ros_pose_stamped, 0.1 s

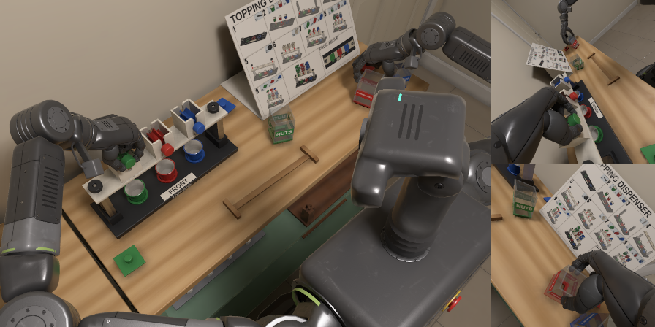R 406 -469 82, 0 0 -100, 94 35 0, 50, tips 15 14 125, 24 79 126, 6 79 126, -10 40 65, -21 39 59. L 511 204 207, 6 0 -100, -5 100 0, 10, tips 15 -29 124, 16 -62 125, 7 -45 62, -10 -43 56, -22 -42 51. Base. Camera -15 331 905, 43 -36 -83, -65 -76 -1
right_pose: {position: {x: 0.4064, y: -0.4691, z: 0.0816}, orientation: {x: -0.570, y: -0.822, z: 0.000, w: 0.001}}
right_gripper: {position: 0.0501}
right_thumb: {thumb_x: 0.0150, thumb_y: 0.0137, thumb_z: 0.1245}
right_index: {index_x: 0.0238, index_y: 0.0789, index_z: 0.1257}
right_middle: {middle_x: 0.0063, middle_y: 0.0789, middle_z: 0.1257}
right_ring: {ring_x: -0.0095, ring_y: 0.0403, ring_z: 0.0651}
right_little: {little_x: -0.0211, little_y: 0.0390, little_z: 0.0585}
left_pose: {position: {x: 0.5113, y: 0.2041, z: 0.2066}, orientation: {x: -0.026, y: 0.999, z: 0.001, w: 0.029}}
left_gripper: {position: 0.0095}
left_thumb: {thumb_x: 0.0154, thumb_y: -0.0291, thumb_z: 0.1239}
left_index: {index_x: 0.0159, index_y: -0.0621, index_z: 0.1253}
left_middle: {middle_x: 0.0068, middle_y: -0.0452, middle_z: 0.0622}
left_ring: {ring_x: -0.0099, ring_y: -0.0430, ring_z: 0.0557}
left_little: {little_x: -0.0218, little_y: -0.0417, little_z: 0.0511}
base: {forward: 0.0000, left: 0.0000, turn_left: 0.000}

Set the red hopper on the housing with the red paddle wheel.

right_pose: {position: {x: 0.4065, y: -0.4692, z: 0.0816}, orientation: {x: -0.570, y: -0.822, z: -0.001, w: 0.001}}
right_gripper: {position: 0.0342}
right_thumb: {thumb_x: 0.0160, thumb_y: 0.0352, thumb_z: 0.1205}
right_index: {index_x: 0.0227, index_y: 0.0668, index_z: 0.1236}
right_middle: {middle_x: 0.0061, middle_y: 0.0669, middle_z: 0.1226}
right_ring: {ring_x: -0.0095, ring_y: 0.0403, ring_z: 0.0614}
right_little: {little_x: -0.0201, little_y: 0.0390, little_z: 0.0561}
left_pose: {position: {x: 0.5115, y: 0.2040, z: 0.2066}, orientation: {x: -0.026, y: 0.999, z: 0.002, w: 0.029}}
left_gripper: {position: 0.0000}
left_thumb: {thumb_x: 0.0191, thumb_y: -0.0619, thumb_z: 0.1100}
left_index: {index_x: 0.0221, index_y: -0.0302, index_z: 0.1098}
left_middle: {middle_x: 0.0068, middle_y: -0.0444, middle_z: 0.0627}
left_ring: {ring_x: -0.0101, ring_y: -0.0428, ring_z: 0.0557}
left_little: {little_x: -0.0214, little_y: -0.0413, little_z: 0.0515}
